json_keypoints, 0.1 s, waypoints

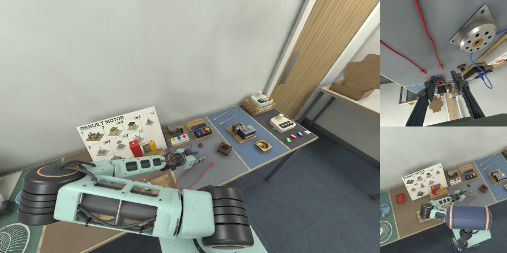R 385 -136 66, 25 -73 -63, 95 33 0, 45. Base. Camera -6 102 757, 65 -30 -70, -41 -91 0
{"arm": {"points": [355.3, -48.1, 142.2, 354.6, -146.5, 66.2, 416.4, -125.2, 66.1]}, "base": [0.0, 0.0, 0.000]}

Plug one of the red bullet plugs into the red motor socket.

{"arm": {"points": [355.1, -47.4, 138.1, 354.0, -145.5, 61.7, 415.8, -124.2, 61.4]}, "base": [0.2, -0.3, 0.000]}
